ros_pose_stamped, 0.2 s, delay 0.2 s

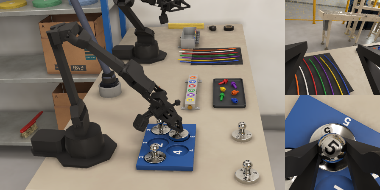R 372 -372 52, 40 28 -87, 61 -79 2, 25. L 273 507 258, 92 -37 -14, -36 -93 9, 66. Camera 611 -1611 777, -25 87 -42, 97 24 -8
right_pose: {position: {x: 0.3724, y: -0.3717, z: 0.0516}, orientation: {x: -0.916, y: -0.312, z: -0.241, w: 0.073}}
right_gripper: {position: 0.0250}
left_pose: {position: {x: 0.2725, y: 0.5075, z: 0.2581}, orientation: {x: 0.748, y: -0.107, z: 0.636, w: 0.155}}
left_gripper: {position: 0.0660}

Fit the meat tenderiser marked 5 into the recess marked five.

right_pose: {position: {x: 0.3746, y: -0.3714, z: 0.0411}, orientation: {x: -0.915, y: -0.312, z: -0.244, w: 0.072}}
right_gripper: {position: 0.0150}
left_pose: {position: {x: 0.2724, y: 0.5075, z: 0.2578}, orientation: {x: 0.748, y: -0.106, z: 0.637, w: 0.155}}
